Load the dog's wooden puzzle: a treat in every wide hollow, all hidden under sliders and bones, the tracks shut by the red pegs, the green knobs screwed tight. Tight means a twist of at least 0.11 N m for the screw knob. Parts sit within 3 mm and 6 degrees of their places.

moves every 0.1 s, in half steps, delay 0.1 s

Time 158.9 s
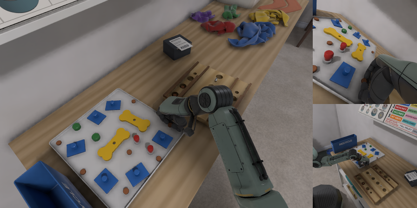C552 R510642338500600500424500565005t522537628i524571630m508552588r487549579e560606242

Rt500502500m500500497r500500497
Ri500498500m500500497r500501497
hold
Rt500502500
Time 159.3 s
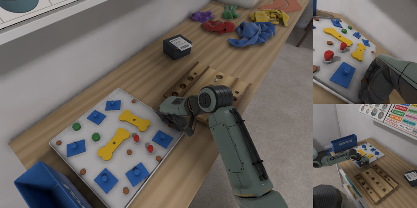C552 R510642338500600500424500565003t522538628i524570630m508552584r487549574e560606242

R500500500
R500498500
R500496500
R499490502
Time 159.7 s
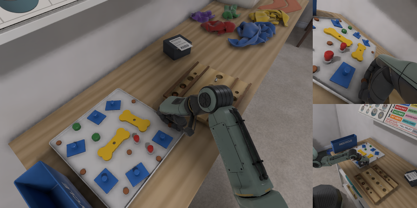C552 R511642338500600500424500565003t522539628i524570630m508552583r487550574e560606242

R500478500
R501464502
R507444512
R512428526498504499500
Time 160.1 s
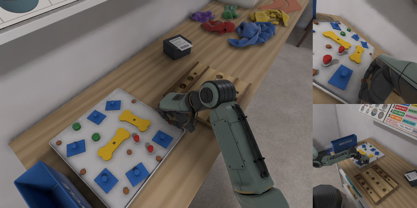C552 R511635339500600500424500565003t522539629i524570630m508552583r487550574e559605243

R517440538498514499500
R521462545500526500500
R523478547500534500500
R521484545500536500500
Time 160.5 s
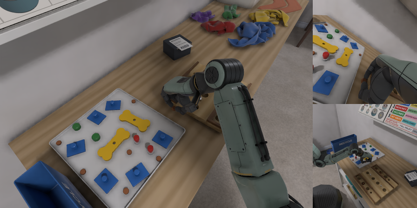C552 R515624347499600500434500575003t522539629i524570630m508552583r487550574e558603251

R521490545500536500500
R521494547501534498500
R521494547501534498500
R521496545502536499500
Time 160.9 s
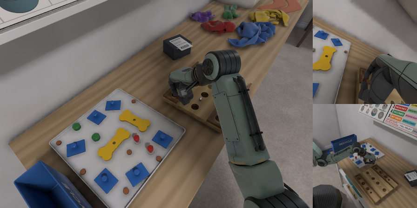C552 R520622357499600499456501590003t522539629i524570630m508552583r487550574e557601256

R521498545502536499500
R521500545501536498500
R521500547500536500500
R521500547502536501500
